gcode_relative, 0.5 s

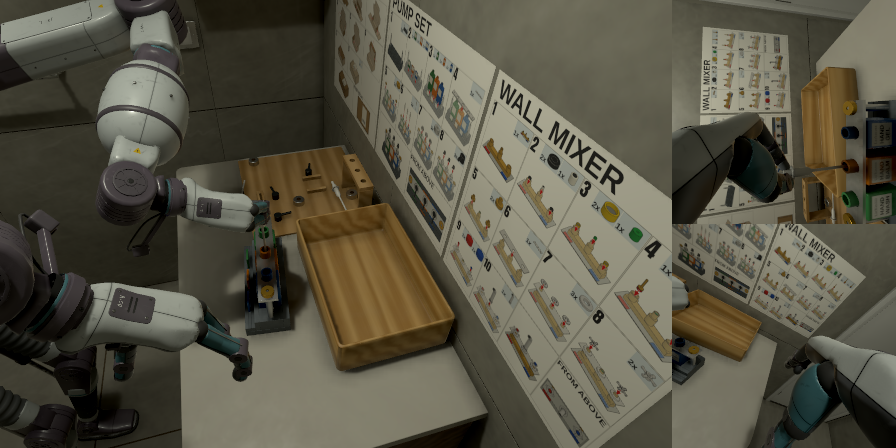R 612 -354 1211, 1 0 -100, 100 0 1, 119, tips 21 -14 152, 30 130 154, 6 130 154. L 694 7 1144, 42 70 -57, -89 45 -10, 0, tips 22 -43 153, 24 -70 155, 9 -56 78. Camera 765 -637 1711, 10 72 -69, 99 -11 2

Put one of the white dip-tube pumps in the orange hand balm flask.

T2 G91 G1 X0.3 Y0.4 Z-58.5
